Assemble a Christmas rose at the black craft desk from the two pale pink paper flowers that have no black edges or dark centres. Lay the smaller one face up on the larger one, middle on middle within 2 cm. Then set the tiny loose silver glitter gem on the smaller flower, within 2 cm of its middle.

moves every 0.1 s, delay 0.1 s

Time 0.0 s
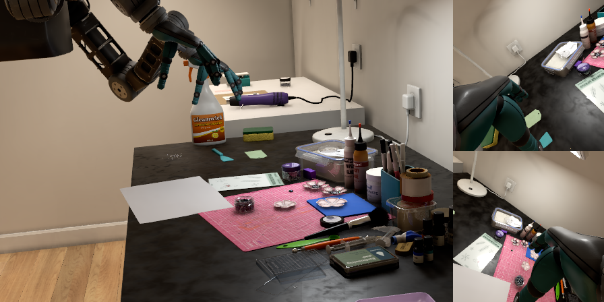C513 R475542615500600500599500512096t515488623i521606624m504606625r487607622e398425589 L489565700501600501401501489096t515512623i521394624m504394625r487393622e420558766

hold
Rm500498500
Ri498500500m500481499r500489501
Ri496500500m500456485r500458494
Ri495500500m502444462r502436467
Rm502457456r503447447
Ri498500500m502481467r502475456
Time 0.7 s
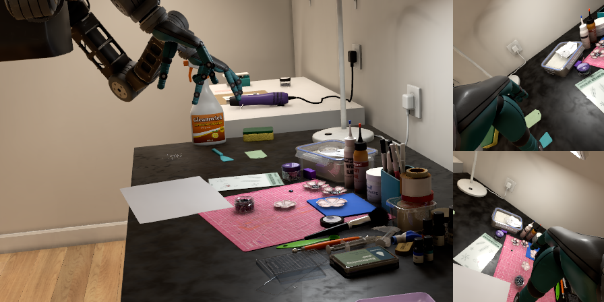C513 R475542615500600500599500512074t515488623i516605624m505548592r489544593e398425589 L489565700501600501401501489096t515512623i521394624m504394625r487393622e420558766

Rm501495486r501496477
Rm500498493r500499493
Rm500500495r500500495
R501500499r500501496
R503499497500501499500
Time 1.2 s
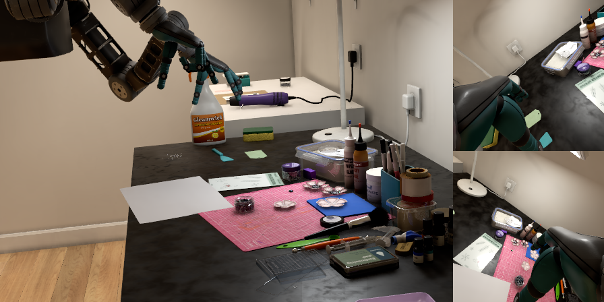C513 R475542615500600500599500512072t515488623i516605624m506544574r490540567e398425589 L488565700501600501401501489096t515512623i521394624m504394625r487393622e420558766

R507498494500504498500
R512496489501506496500
R516495483501508494500
R519494478502510493500
R522493474502513492500
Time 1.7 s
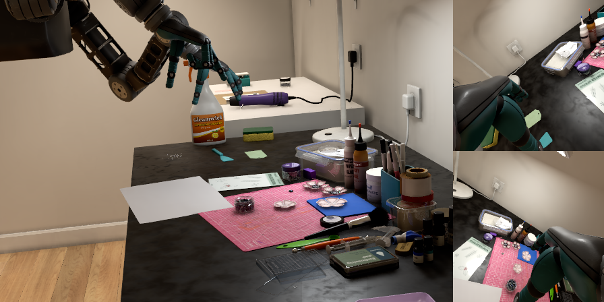C513 R483540608508600502600492500072t515488623i516605624m506544574r490540566e396429583 L488565700501600501401501489096t515512623i521394624m504394625r487393622e420558766

R524494469502515492500e492523476
R524496464503517491500e492529473
R524498461504519491500e493533473
R523501459504521492500e495537473
R521506458504522493500e496542473
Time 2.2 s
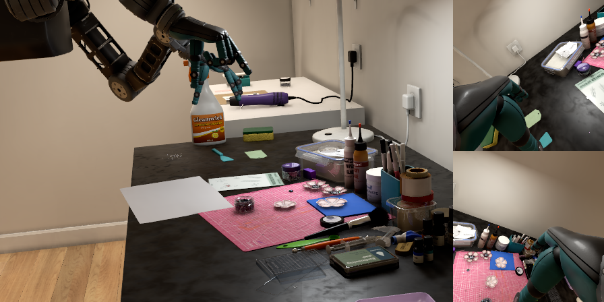C513 R496538589524597503592479468072t515488623i516605624m506544574r490540566e393444570 L488565700501600501401501489096t515512623i521394624m504394625r487393622e420558766

R519511458505523494500e500545475
R518517461506523495500e505548478
R516522464506523497500e509550481
R514528469506523499500e512552484
R513533476506523500500e517554488
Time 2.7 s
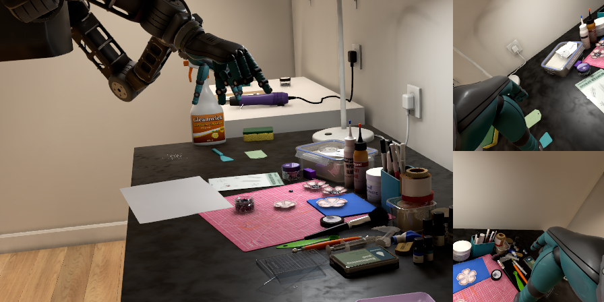C513 R506548570531595502570479431072t515488623i516605624m506544574r490540566e396469559 L488565700501600501401501489096t515512623i521394624m504394625r487393622e420558766

R512537484506521502500e519554492
R512538492505520504500
R512538500505518505500
R512538508504517506500
R512535514504515507500e532542510
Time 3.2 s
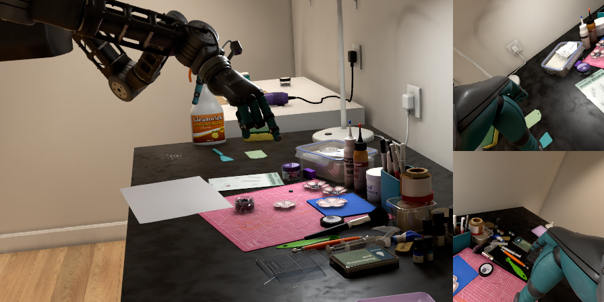C513 R513568567525597502542491410072t515488623i516605624m506544574r490540566e408495559 L489565699501600501401501489096t515512623i521394624m504394625r487393622e420558766

R512532520503513507500e533535513
R512526524502511507500e534530516
R511523527501510508500e533528518
R511519528500508507500e531524519
R510514528499507507500e529519520
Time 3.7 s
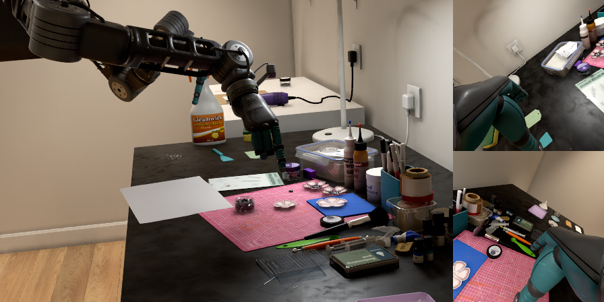C513 R518581580512599502524499403072t515488623i516605624m506544574r490540566e425511567 L489565700501600501401501489096t515512623i521394624m504394625r487393622e420558766

R508510527499506506500e527516520
R508507526499504505500e524511518
R507505522499503505500
R505502519498503504500
R504502515498502503500
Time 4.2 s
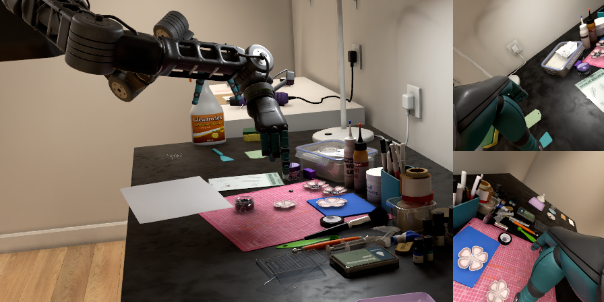C513 R521585592502600498516498401072t515488623i516605624m506544574r490540566e437517577 L489565700501600501401501489096t515512623i521394624m504394625r487393622e420558766

R503501511499501502500
R502500505500501501500
R500500502
hold
hold
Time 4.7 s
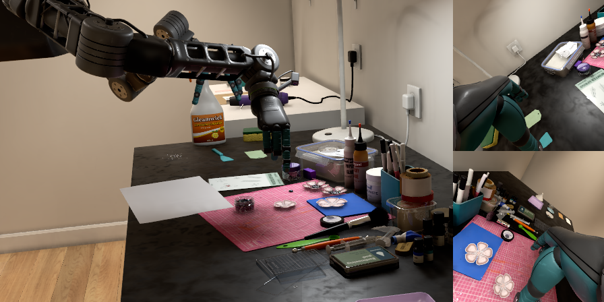C513 R522585595501600498515498401072t515488623i516605624m506544574r490540566e439518579 L488565700501600501401501489096t515512623i521394624m504394625r487393622e420558766

hold
R500503500t500504501i499496501
R501508500t500512501i499489501
R501512500t500511501i500489501
R501514500t500512499i500487496
R501516501t500510494i500487489e503503504
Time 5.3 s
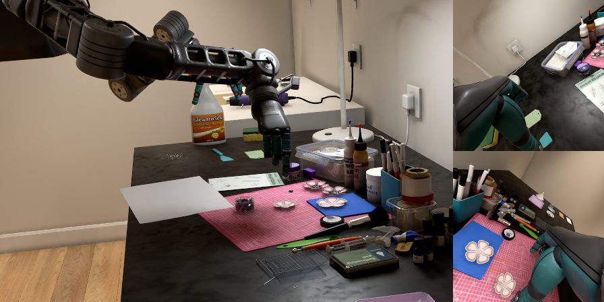C513 R522588595500600498514497401055t515499624i515594625m506544574r490540566e439520580 L489565700501600501401501489096t515512623i521394624m504394625r487393622e420558766

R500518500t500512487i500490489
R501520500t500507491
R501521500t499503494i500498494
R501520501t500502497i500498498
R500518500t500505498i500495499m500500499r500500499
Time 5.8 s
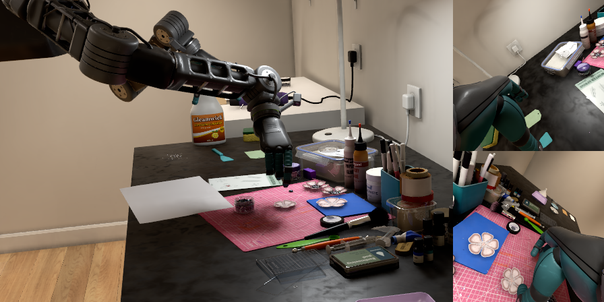C513 R523599595500600498515498401036t515511614i515581612m506544574r490540566e441523583 L488565700501600501401501489096t515512623i521394624m504394625r487393622e420558766

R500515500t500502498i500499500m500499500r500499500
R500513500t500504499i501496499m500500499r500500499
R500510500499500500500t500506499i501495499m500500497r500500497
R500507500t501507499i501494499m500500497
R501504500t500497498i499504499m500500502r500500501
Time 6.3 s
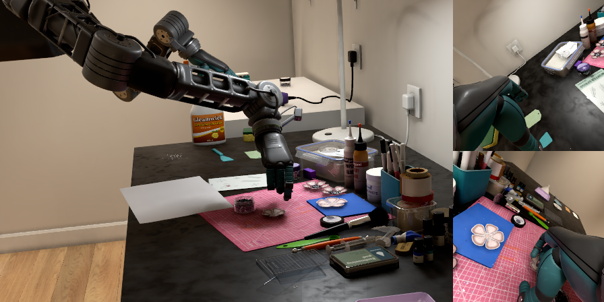C513 R523606595500600497515497401027t515518611i516575611m506544572r490540564e441526586 L488565700501600501401501489096t515512623i521394624m504394625r487393622e420558766

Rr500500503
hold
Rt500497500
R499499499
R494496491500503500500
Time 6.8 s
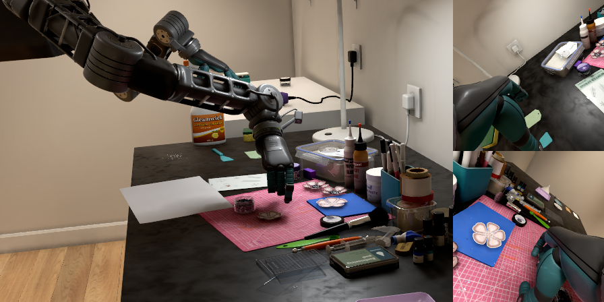C513 R523606595501600497515497401033t515514609i515580610m506544575r490540566e441526586 L489565700501600501401501489096t515512623i521394624m504394625r487393622e420558766

R489494481501506500500
R484496472501508500500
R481499468500508500500
R482502472500506500500e488492486
R487504479500504500500e492493490
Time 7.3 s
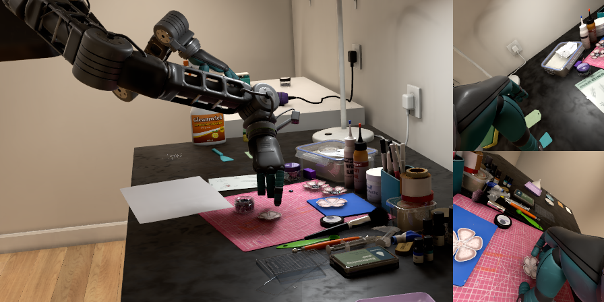C513 R516605583500600497503497400034t515513609i515580610m506544575r490540566e435523578 L488565700501600501401501489096t515512623i521394624m504394625r487393622e420558766

R494503489
hold
R500500500
hold
hold
R500502500
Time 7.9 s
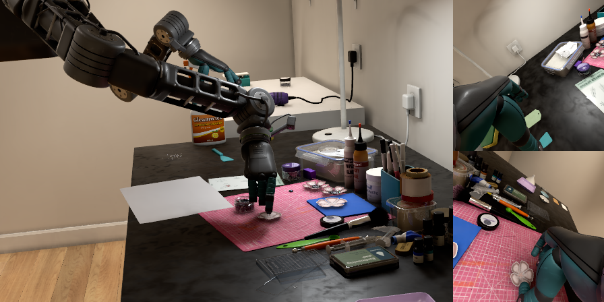C513 R514606579500600498501498400034t515513609i515580610m506544575r490540566e434522577 L488565700501600501401501489096t515512623i521394624m504394625r487393622e420558766

R500505501
R500506502
R500506502
R500506501
R500506500
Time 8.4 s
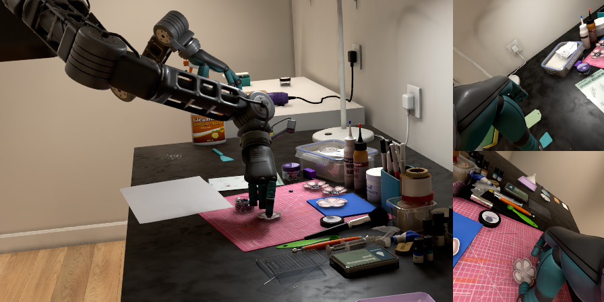C513 R514609579500600498501498400034t515513609i515580610m506544575r490540566e435524578 L489565700501600501401501489096t515512623i521394624m504394625r487393622e420558766

R499506500
R500505500500501500500
R500505500
R500505500
R500506500
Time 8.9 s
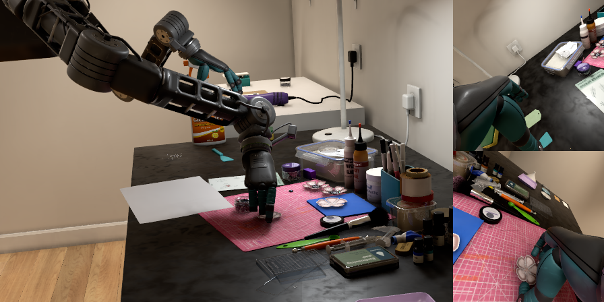C513 R514611579500600498500498400033t515513609i515580610m506544575r490540566e435525579 L489565700501600501401501489096t515512623i521394624m504394625r487393622e420558766

R499499500
hold
hold
hold
R501500500
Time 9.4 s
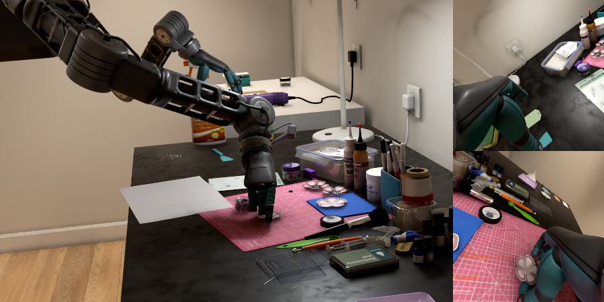C513 R514611579500600498500498400034t515513609i515580610m506544575r490540566e435525579 L489565700501600501401501489096t515512623i521394624m504394625r487393622e420558766

hold
hold
R500501501
R500503501
R500505501
R500500500
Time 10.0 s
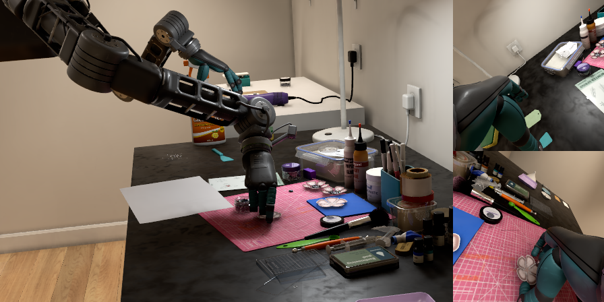C513 R514611580500600498500498400033t514514609i515580610m506544575r490540566e435525580 L489565699501600501401501489096t515512623i521394624m504394625r487393622e420558766

R499499500
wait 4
Rt500502499i500499500
Rt500504499i500496499m500500498r500500499
Rt501505499i501495499m500500497r500500497
Rm500500497
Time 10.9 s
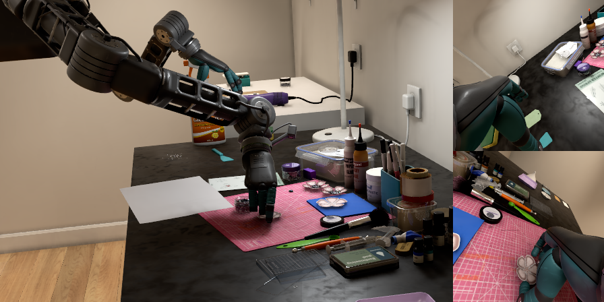C513 R514611580500600498500498400030t515516609i516578610m506544574r490540566e435525579 L489565700501600501401501489096t515512623i521394624m504394625r487393622e420558766

Rt501500498i500500498m500500501r500500501
Rt500499500i500501500
Rt500501500i500499500m500500499r500500499
Rt500505498i501496498m500500497r500500497
Ri501495498
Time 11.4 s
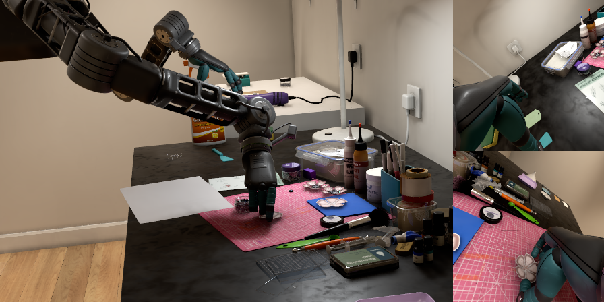C513 R514611580500600498500498400028t516517608i516576609m506544572r490540564e435525579 L489565700501600501401501489096t515512623i521394624m504394625r487393622e420558766

Rt500500499i500499499m500500503r500500503
Rt500501500i500498500m500500502r500500502
Rm501500500r500501500
Rt500501500i500499500m500500497
Rm500500498r500500498
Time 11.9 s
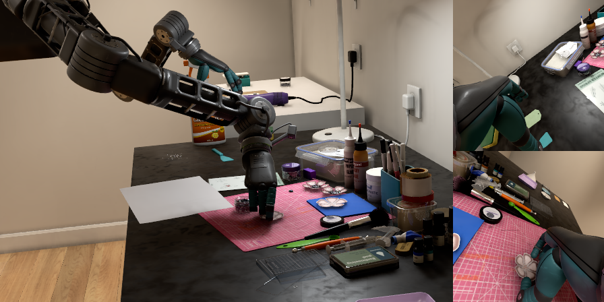C513 R514611580500600498500498400024t516520606i516574608m506544572r490541564e435525579 L489565700501600501401501489096t515512623i521394624m504394625r487393622e420558766

hold
R500498500t501500500m500500501r500499500
R500493500r500500501
R502487501500499500500t500499500
R506481502500496500500m500500501r500500501
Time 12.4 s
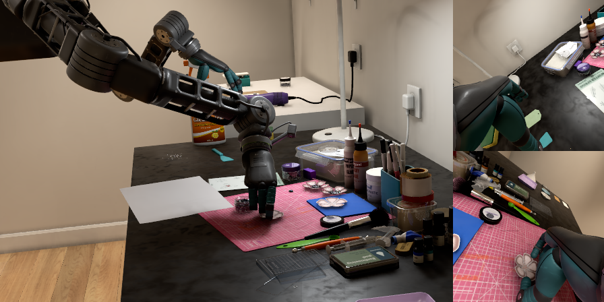C513 R514609580500600498501498400024t517520607i516574608m506544571r490540563e435524579 L488565700501600501401501489096t515512623i521394624m504394625r487393622e420558766

R513480504500492500500r500500501
R521486506500488500500m500500501
R527493509500484500500i500501500m500500501
R529498510500483500500
R530500509500483500500
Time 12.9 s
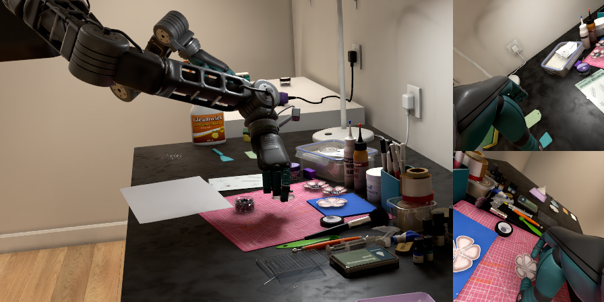C513 R524602583500600497521497402025t516519607i516574607m506544573r490541564e438522580 L489565700501600501401501489096t515512623i521394624m504394625r487393622e420558766

R530500510500483500500i500501500m500500502r500500502
R530500510500483500500i500501500
R527500509500485499500i500501500m500500501e512499510
R515500505500491499500i500501500
R504500501
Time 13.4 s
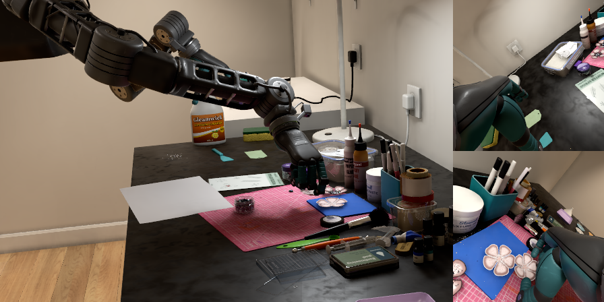C513 R538602588501600497547497412026t516519607i516575608m506544574r490541566e443523585 L489565700501600501401501489096t515512623i521394624m504394625r487393622e420558766

hold
hold
hold
R499502499502505495500t499495503i499505504
R498505499505511491500t499494504
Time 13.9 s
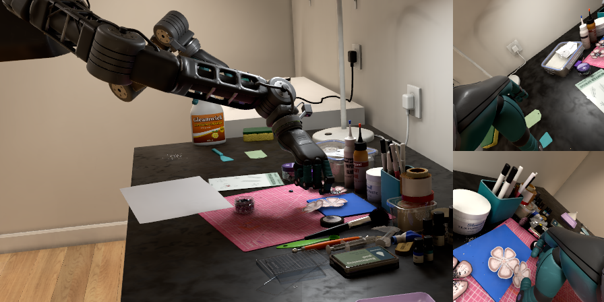C513 R538602588502600498548497412026t516519607i516576608m506544574r490541566e443523585 L489565700501600501401501489096t515512623i521394624m504394625r487393622e420558766

R498508499506513489500
R499508499506513488500
R498508499506513488500t500499501
R498508498506513489500
R498507499504510492500
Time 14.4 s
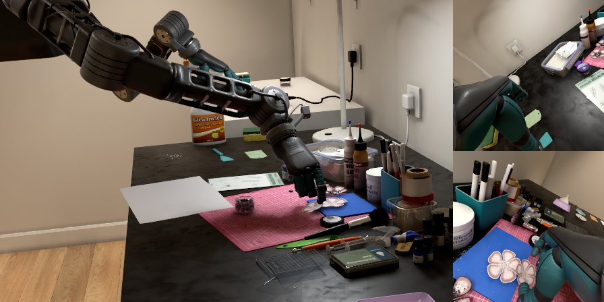C513 R538606588523597506526500403034t515513611i515581611m506544574r490541566e439526584 L488565700501600501401501489096t515512623i521394624m504394625r487393622e420558766

R499506500503507494500
hold
hold
hold
hold
R500502500
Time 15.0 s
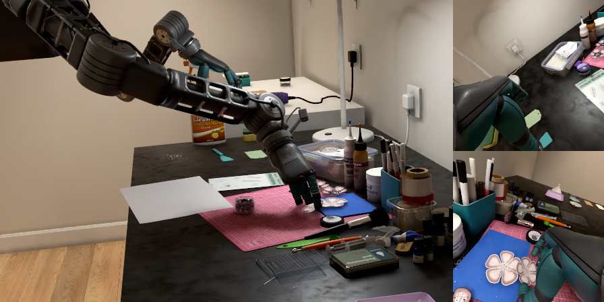C513 R538608588530595508517503402035t515512611i515581611m506544574r490541566e438527584 L489565700501600501401501489096t515512623i521394624m504394625r487393622e420558766

R500505499
R500506500
R500506500
R500506500500501500500
R499506500
